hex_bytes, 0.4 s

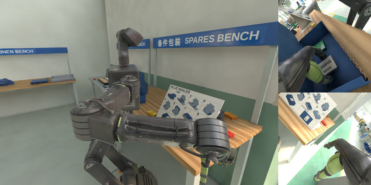R 216 365 337, 6 100 6, 69 -8 72, 96, tips 15 -11 123, 23 100 126, 7 104 126, -10 40 66, -21 39 60. L -97 523 1440, 2 100 -4, -43 4 90, 63, tips 15 -7 125, 24 -85 126, 6 -86 126, -10 -41 62, -22 -39 55. Base. Camera 543, -1 31 95, 100 3 0

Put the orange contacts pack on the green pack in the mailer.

8038037FE8008008000008008008008008008008008008008008008008008008008007FA6C88008008005998008008008008008008018118008017FF8117F87FF826800800800
